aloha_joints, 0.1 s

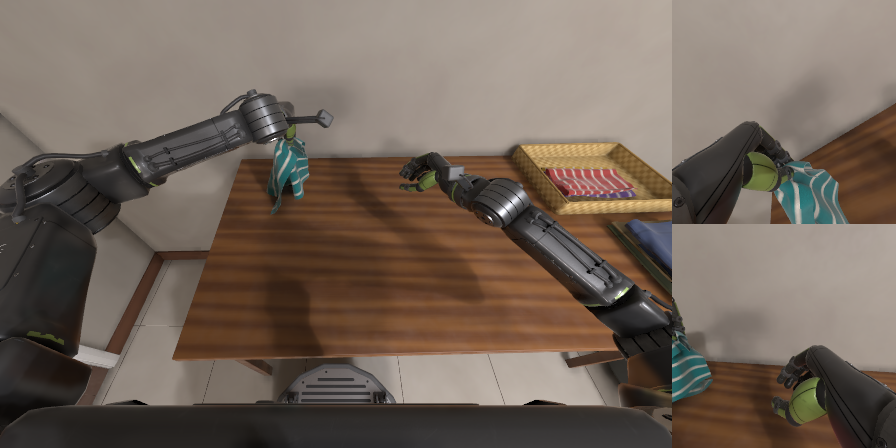R joints 31 52 -36 117 32 -43 73, 546 -169 956, 37 60 -71, 93 -19 32, 19, tips 15 30 124, 21 64 125, 4 64 125, -13 64 122, -27 66 109. L joints 83 31 -80 93 30 -72 72, 650 115 1002, 36 2 -93, -93 -7 -36, 0, tips 14 -39 125, 21 -51 126, 3 -49 126, -12 -47 122, -28 -48 110. Torso joints 393. Base. Head 0 52. Camera 98 -1 1355, 61 0 -79, 0 -100 0
[1.441, 0.539, -1.404, 1.622, 0.518, -1.264, 1.249, 0.00, 0.014, -0.039, 0.125, 0.021, -0.051, 0.126, 0.003, -0.049, 0.126, -0.012, -0.047, 0.122, -0.028, -0.048, 0.110, 0.546, 0.911, -0.620, 2.039, 0.557, -0.745, 1.281, 0.20, 0.015, 0.030, 0.124, 0.021, 0.064, 0.125, 0.004, 0.064, 0.125, -0.013, 0.064, 0.122, -0.027, 0.066, 0.109, 0.393, 0.000, 0.000, 0.000, 0.000, 0.906]

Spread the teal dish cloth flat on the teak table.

[1.497, 0.542, -1.406, 1.675, 0.540, -1.329, 1.269, 0.00, 0.017, -0.060, 0.117, 0.020, -0.039, 0.121, 0.004, -0.042, 0.123, -0.012, -0.048, 0.122, -0.028, -0.048, 0.110, 0.455, 0.856, -0.556, 2.064, 0.466, -0.726, 1.391, 0.20, 0.015, 0.030, 0.124, 0.021, 0.064, 0.125, 0.004, 0.064, 0.125, -0.013, 0.064, 0.122, -0.028, 0.066, 0.109, 0.392, 0.000, 0.000, 0.000, 0.002, 0.905]
